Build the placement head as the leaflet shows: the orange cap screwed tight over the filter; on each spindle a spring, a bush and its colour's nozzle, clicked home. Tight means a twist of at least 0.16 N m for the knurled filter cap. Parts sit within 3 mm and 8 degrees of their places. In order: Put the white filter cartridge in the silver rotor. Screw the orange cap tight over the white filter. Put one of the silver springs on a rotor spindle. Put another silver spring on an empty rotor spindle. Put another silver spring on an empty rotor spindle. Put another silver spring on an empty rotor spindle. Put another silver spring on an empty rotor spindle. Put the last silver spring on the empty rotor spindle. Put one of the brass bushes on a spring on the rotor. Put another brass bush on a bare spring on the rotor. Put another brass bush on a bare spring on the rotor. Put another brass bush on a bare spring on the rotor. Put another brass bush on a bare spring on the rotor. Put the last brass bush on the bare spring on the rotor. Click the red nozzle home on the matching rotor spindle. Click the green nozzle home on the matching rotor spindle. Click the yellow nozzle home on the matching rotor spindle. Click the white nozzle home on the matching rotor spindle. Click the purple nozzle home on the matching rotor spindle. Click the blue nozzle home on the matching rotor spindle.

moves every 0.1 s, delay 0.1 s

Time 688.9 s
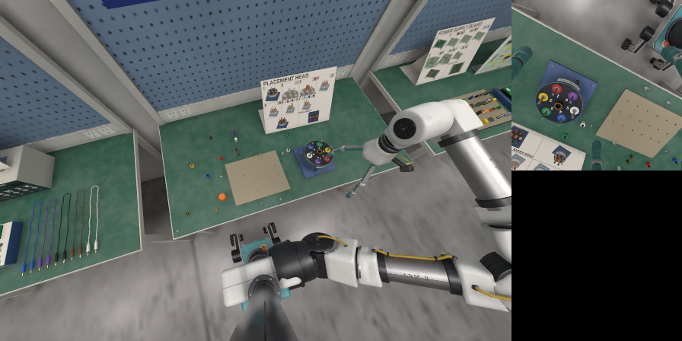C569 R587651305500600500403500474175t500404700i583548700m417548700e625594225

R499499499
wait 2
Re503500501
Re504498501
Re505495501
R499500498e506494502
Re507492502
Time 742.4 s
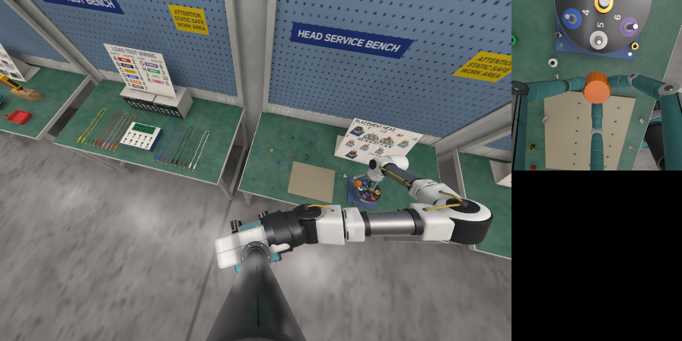C569 R661751323499600499438499421029t500479699i518511699m483511699e632620257

R559501486
R547510488500503499500
R530517492
R515519496
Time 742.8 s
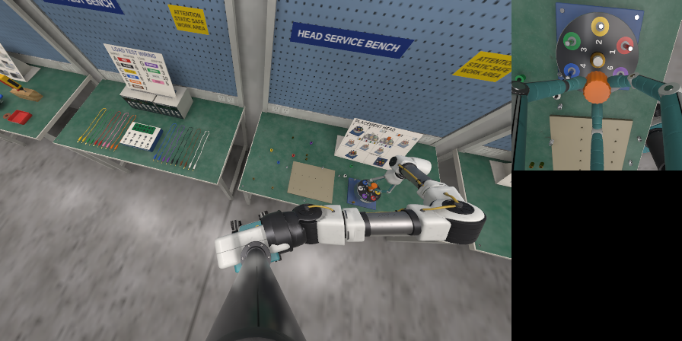C569 R678751319498600499435498424029t500479699i518511699m483511699e633624258

R505514498
R500507499
Ri478488491m521488491
hold
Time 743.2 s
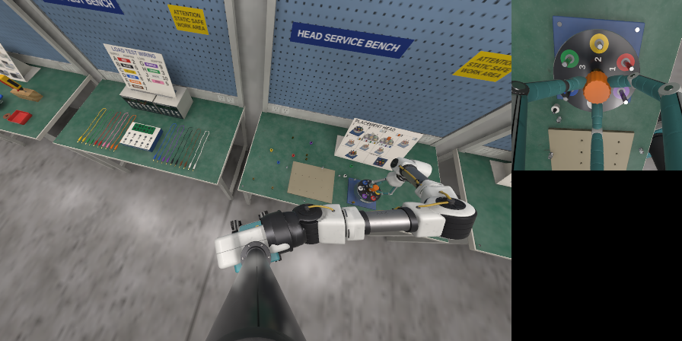C569 R682756318499600499435498424029t500479699i518511699m483511699e634628260

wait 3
R498498500
hold
hold
R497500500
R496502499
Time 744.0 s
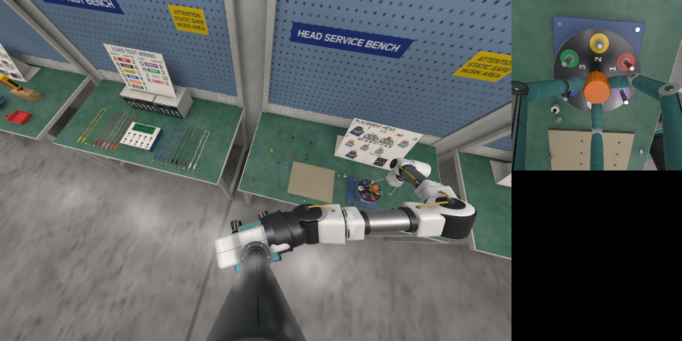C569 R682757318499600499435499424029t500479699i518511699m482511699e634628260

R496505499
R497507499
R498508499
R499508500
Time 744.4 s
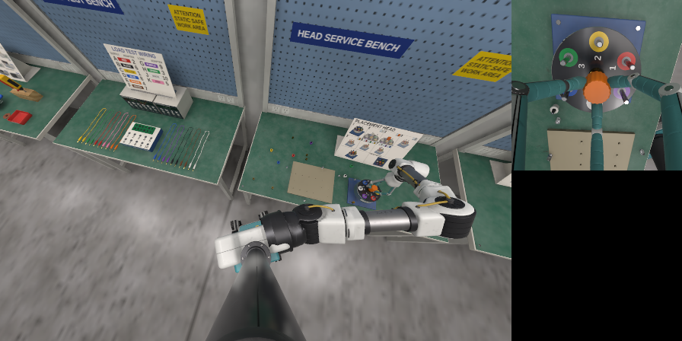C569 R681758318499600499435499424029t500479699i518511699m482511699e634628261

R499509500
R498509500
R498510499
R498509499
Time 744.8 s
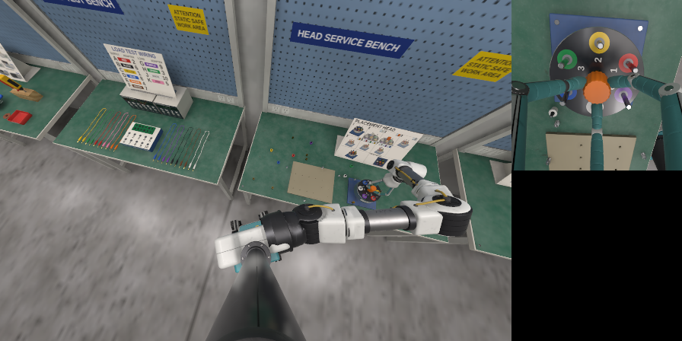C569 R681762318499600499435499424029t500479699i518511699m482511699e634630262

hold
R499507499i480487493
hold
hold
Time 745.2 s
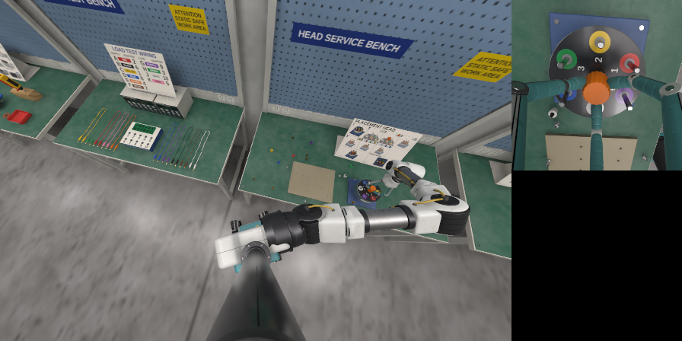C569 R682762318500600499435499424029t500479698i517511698m482510699e636631263

R499498499
R499490499
R499484499
R499481499
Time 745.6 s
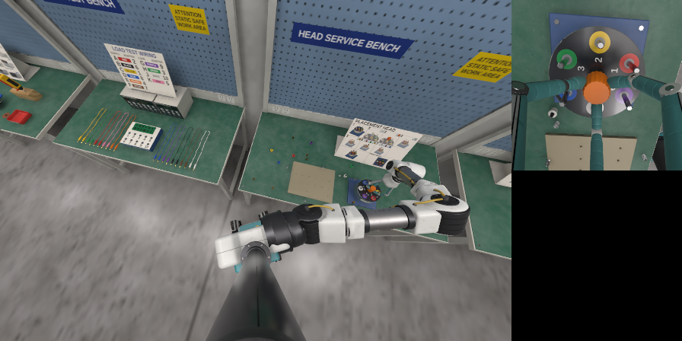C569 R682761318500600499435499424029t500479698i518511699m482511699e635630262

R498483499
hold
hold
hold
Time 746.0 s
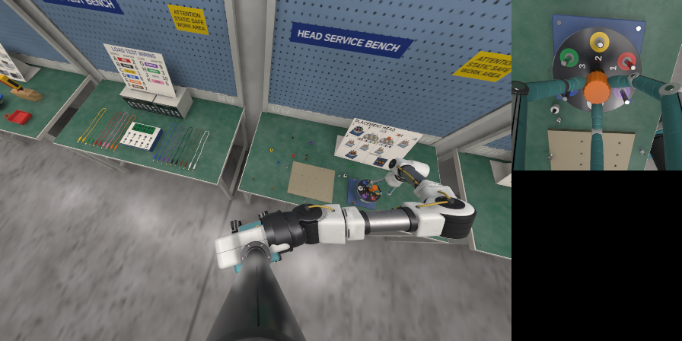C569 R681757318500600499435499424029t500479698i518511699m482511699e634628260

hold
R499500498
R499501498
R499504498
R499506499
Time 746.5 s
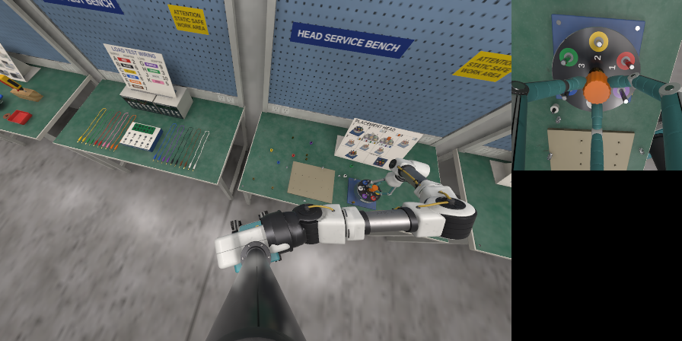C569 R681757318499600499435499424029t500479698i518511699m482511699e634628260

R499508499
R499509500
R498509500
R498510500
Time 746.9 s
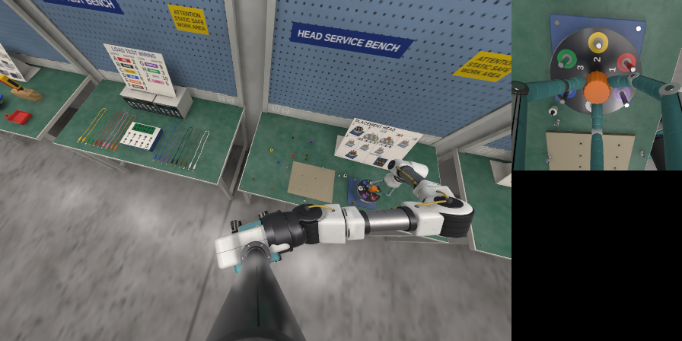C569 R681760318499600499435499424029t500479698i518511699m482511699e634630262

R498510499
R499509499
R499508499
hold
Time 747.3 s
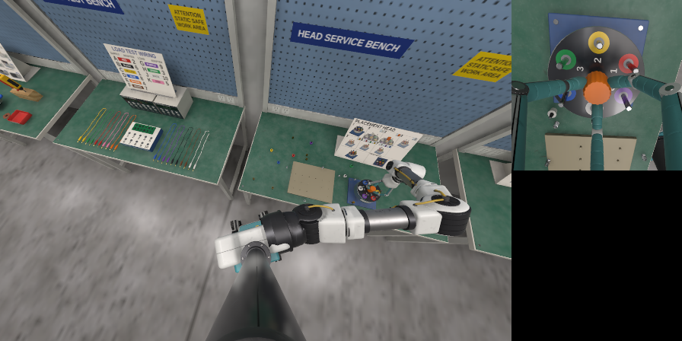C569 R682762318500600499434499424029t500479698i518511699m482511699e635631263

hold
hold
R500498499t500512497i480486492m522487492
R500490499
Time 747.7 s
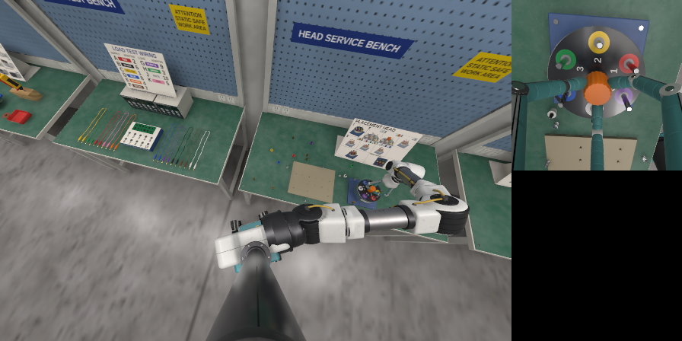C569 R683763318500600499435499424029t500480698i518512699m482511699e636631264

R500484499
R499481499
R498483499
Rt500515496i478488492
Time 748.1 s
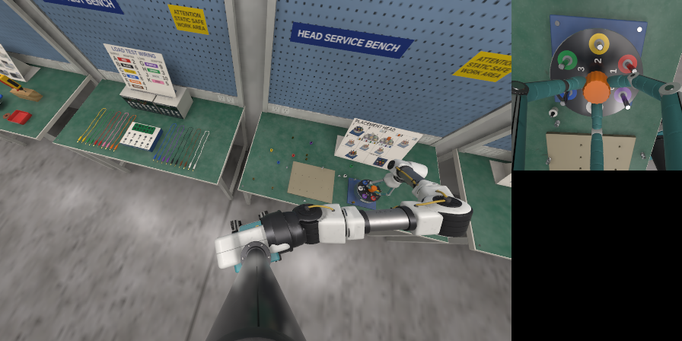C569 R682759318500600499435499424029t500478699i518510699m483510699e634629261

hold
hold
hold
R498500499
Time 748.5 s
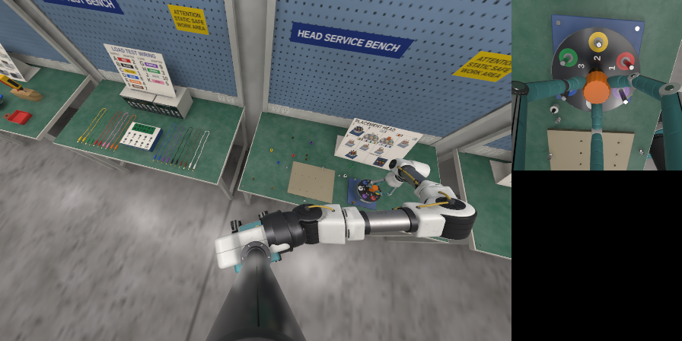C569 R681757318500600499435499424029t500479699i518511699m482510699e634628260

R498502500
R498505500
R499507500
R499508499
R499509499
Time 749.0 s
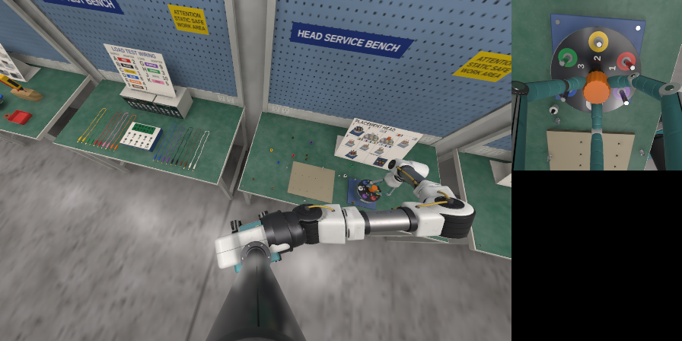C569 R681759318499600499435499424029t500479699i518511699m482510699e634629261

R498509499
R498509499
R498509500
R498509500
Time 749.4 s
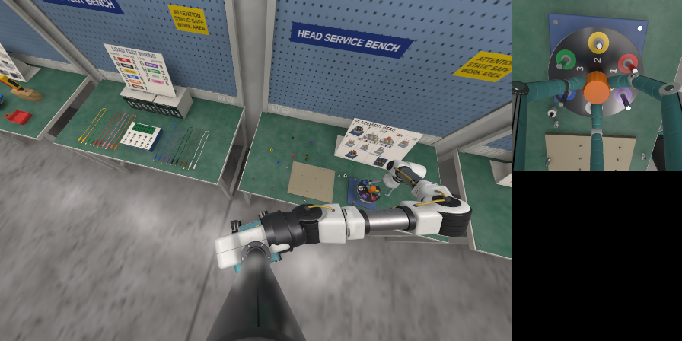C569 R681762318499600499435499424029t500479699i518511699m482510699e634630262

R499509500
hold
Rt500512497i480486492m522486491
hold
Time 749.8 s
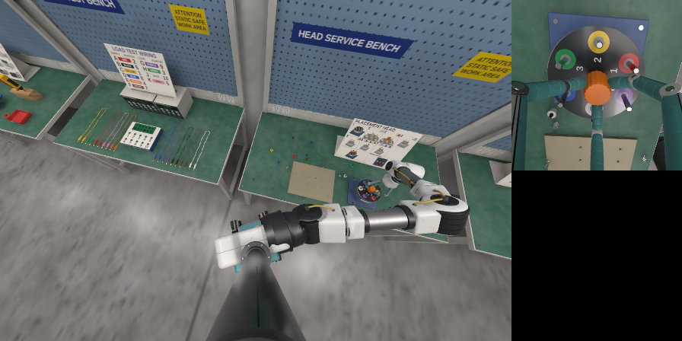C569 R682763318500600499435499424029t500480698i517512699m482511699e636631263

hold
R500498499
R500491499
R500485499
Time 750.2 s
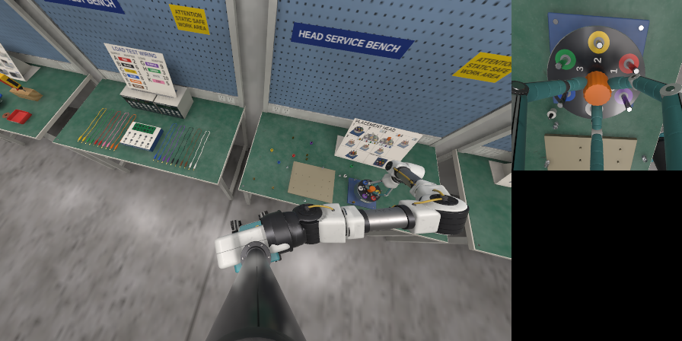C569 R683763318500600499435499424029t500480698i517512698m481511699e636632264

R499481500m524488491
R498483499
R497489499
hold
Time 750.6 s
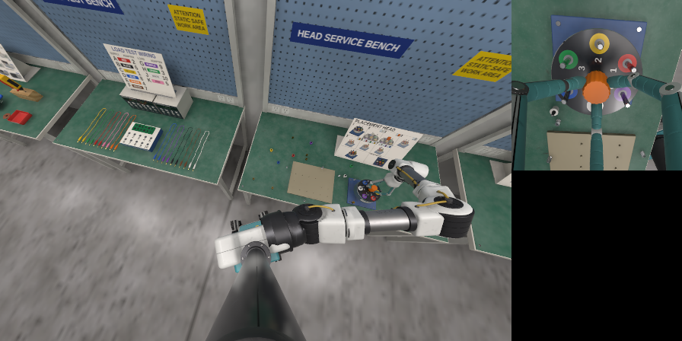C569 R681758318500600499435499424029t500478699i518510698m482510699e634628260

hold
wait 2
R498499499
R498501500
R498504500t500515496i479489493m522488491
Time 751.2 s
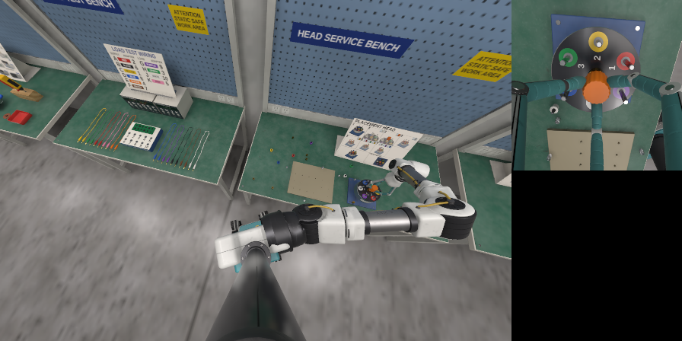C569 R681758318499600499435499424029t500478699i518510698m483510699e634628260

R498507500
R499508499
R499509499
R499509499
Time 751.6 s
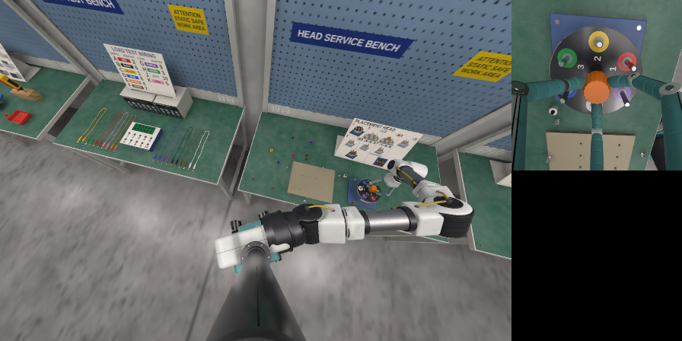C569 R681760318499600499435499424029t500478699i518511699m483510699e634629261

R498510499
R498510500
R498509500
R499509500
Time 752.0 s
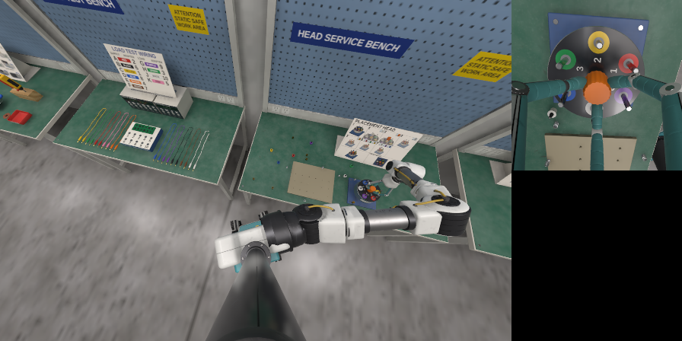C569 R682763318500600499434499424029t500479698i518511699m482511699e635631263

hold
Rt500512498i480486493m522486491
hold
hold
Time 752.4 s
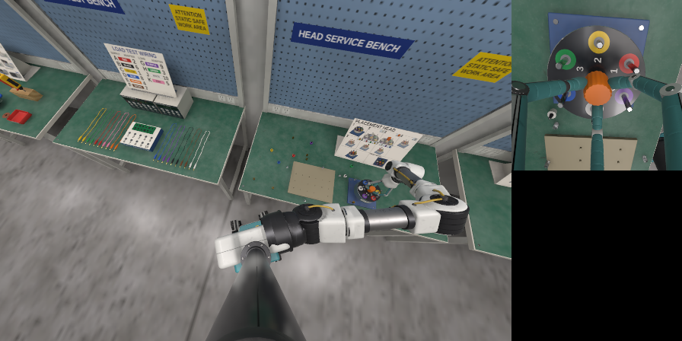C569 R683763319500600499435500424029t500479699i517512698m481510699e636632264

R499498499
R499490499t500514496i483487494m524488490
R498480500t500516495i480490493m522489491
R498475500
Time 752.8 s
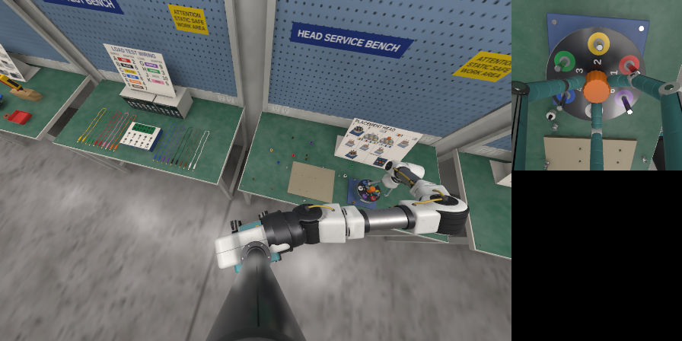C569 R681764318499600498435498424030t500478699i519510699m483510699e634632263

R498475499t500517495i478488492m520488493
hold
hold
R498499499500500501500
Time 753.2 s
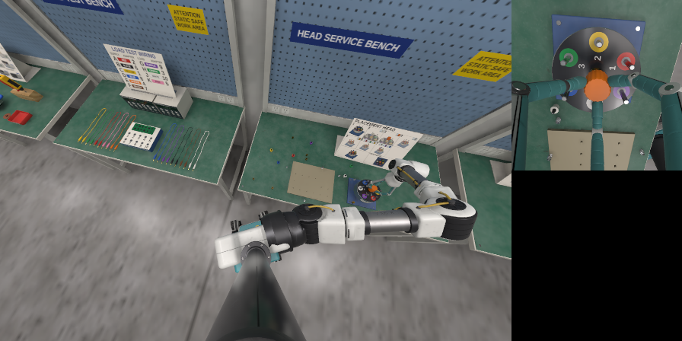C569 R681757318500600499435499424029t500479699i519511700m483511699e634628260

hold
hold
hold
R500501500
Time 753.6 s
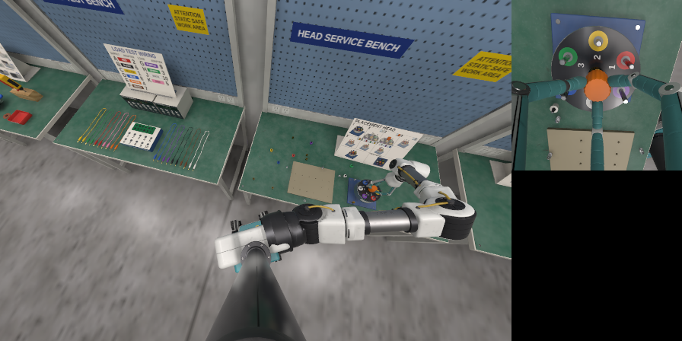C569 R681758318499600499435498424029t500479699i519511700m483511699e634628260

R501502501
R501504501
R500504500
R499503500
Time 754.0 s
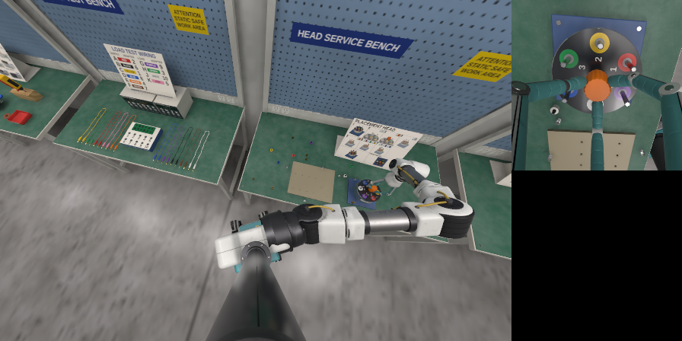C569 R682759318499600499435498424029t500479699i519511700m483511699e634629261

hold
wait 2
R498499498
R497499498
hold
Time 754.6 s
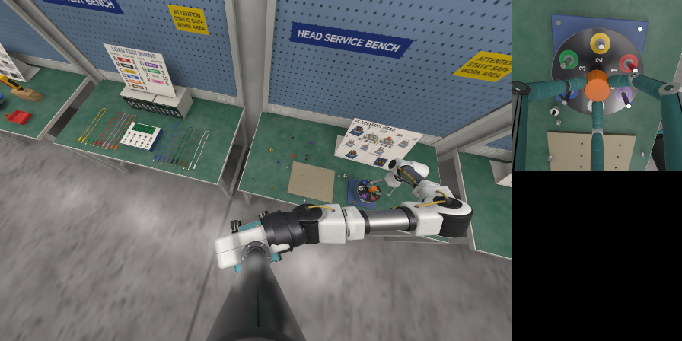C569 R682760318499600499435498424029t500479699i519511700m483511699e634630261

hold
hold
R499500499
R499501499t500515495m521488492
R498503499
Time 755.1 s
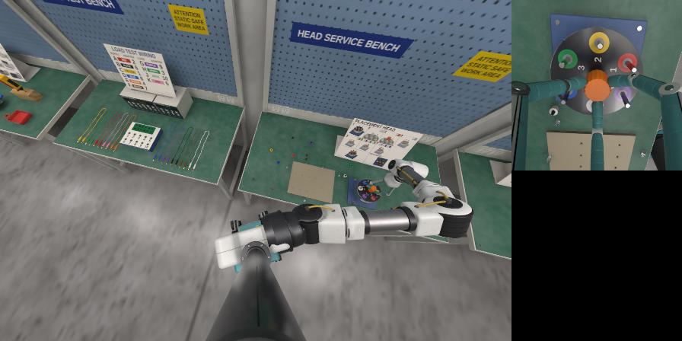C569 R681760318499600499435498424029t500479699i519511700m483511699e634630261

R498503500
R498504500
R499504500
R499504500
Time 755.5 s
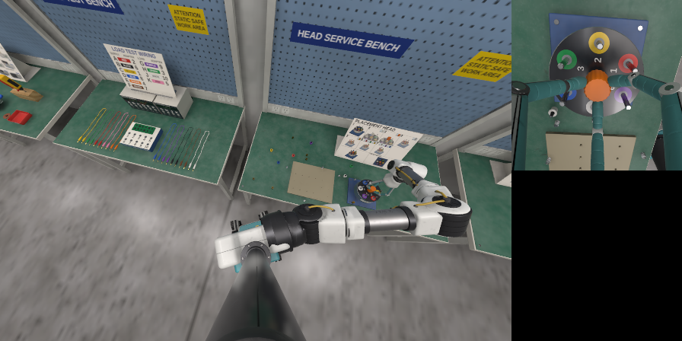C569 R681762318499600499435498424029t500479699i519511700m483511699e634631262

R499503500
hold
R498500499
hold
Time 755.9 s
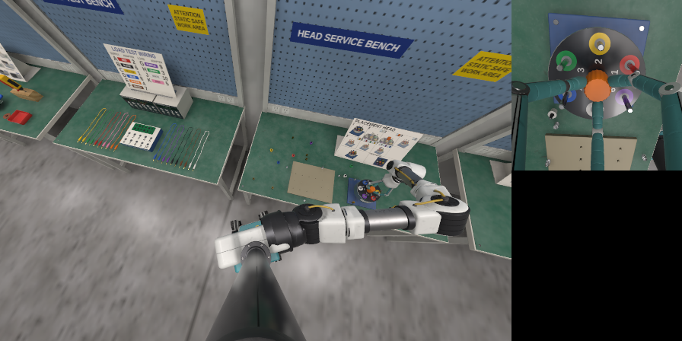C569 R681763318499600499435498424029t500479699i520511700m483511699e634631262

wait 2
R498500499
R498500499500504500500
R498500499500523499500
R499500499499545499500
R499500499499562499500i477489492m520487492
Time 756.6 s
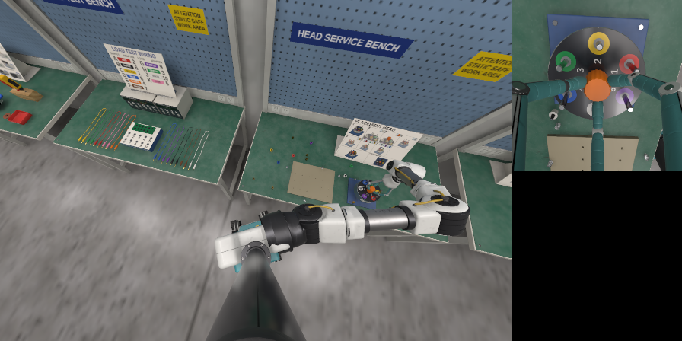C569 R681763318499600499430499428029t500479699i520510700m484511699e635631263

R499500499499570499500
R498500499499573499500
R498500499499574499500
R498500499499574499500
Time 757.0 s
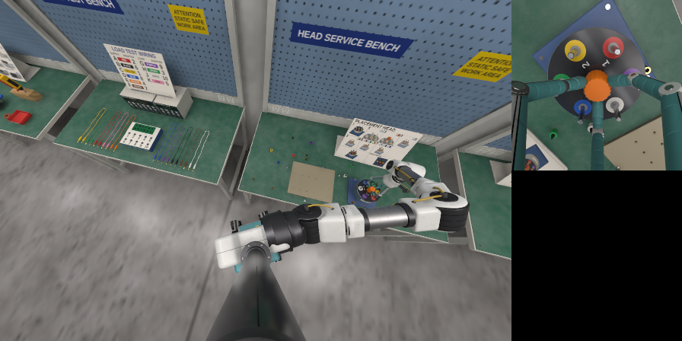C569 R682763318499600499400499502029t500479699i519510700m484511699e634629266

R498500499499573499500
R498500499499573499500e498501517
R497500499500573500500
R497500499499573500500
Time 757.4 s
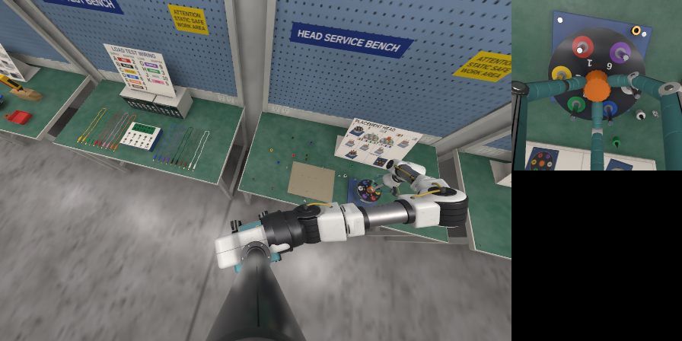C569 R682763318499600499433501574029t500479699i519510700m483511699e633627270

R497500499499573499500
R497500499499573499500
R497499499499574499500
R497499500499574500500e497503518
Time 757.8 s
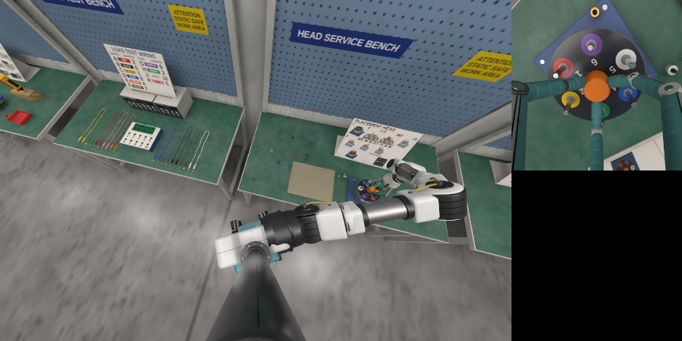C569 R682763318499600499497501600029t500479699i519511699m483510699e632625273

R497499500499574500500i480489492
R497499500499573499500
R497499500499573499500
R497499500500573499500
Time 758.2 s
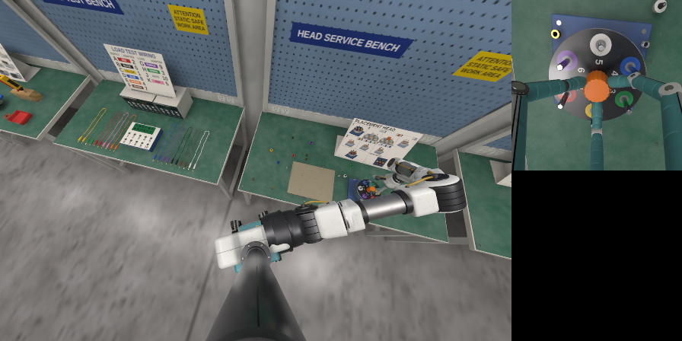C569 R682763318499600499571502571029t500479699i519511699m483511699e630623278

R497499500500573499500
R497499501500573499500
R497499501499573499500e500508509
R498499501500574500500
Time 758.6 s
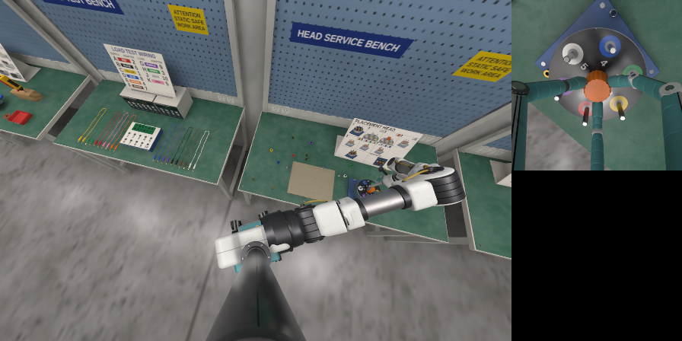C569 R681763317499600499599501487029t500479698i519511699m483511699e628622284

R498499501500574500500e503510501
R498499501500574499500e503509499
R498499501499573499500
R498499501499573499500e503510500
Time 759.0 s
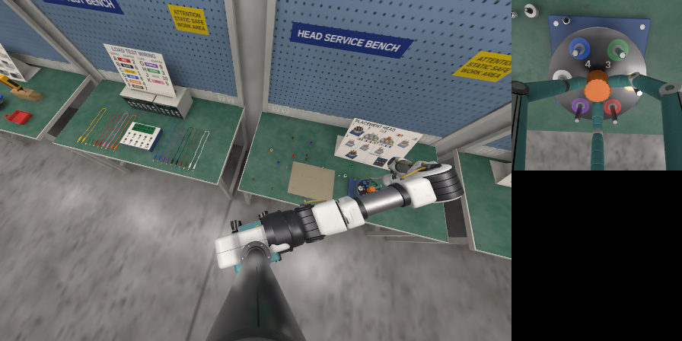C569 R681763318499600499558500419029t500479698i519511699m483511699e628622284

R499499501499569499500
R499499500500551499500
hold
hold
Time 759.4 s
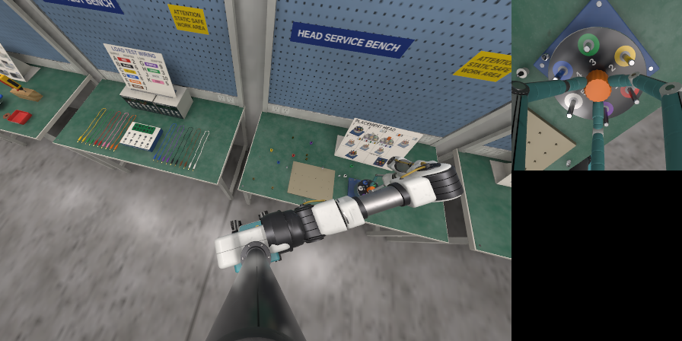C569 R681763318499600499497499400029t500480698i520511699m484512699e628621285

hold
hold
hold
R499499500500500500500t500514496i478489492m521486491
R499499500500503500500
